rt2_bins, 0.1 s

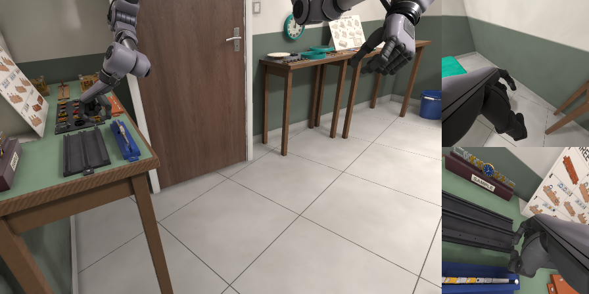R 188 -507 895, 0 -3 -100, -18 -98 3, 3, tips 16 33 109, 22 60 110, 5 44 74, -11 40 66, -27 38 59. L 608 107 1057, -28 -57 -77, -93 35 7, 32, tips 15 -14 109, 24 -79 111, 5 -43 74, -11 -40 66, -27 -38 59. Base. Camera 1073 -353 1197, -85 25 -47, 31 95 -6

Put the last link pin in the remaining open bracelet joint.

0 128 125 133 128 128 128 246 128 128 128 128 128 128 128 128 128 128 128 128 128 128 128 128 128 128 128 128 128 169 128 128 128 128 128 128 128 128 128 128 128 128 128 128 128 128 128 128
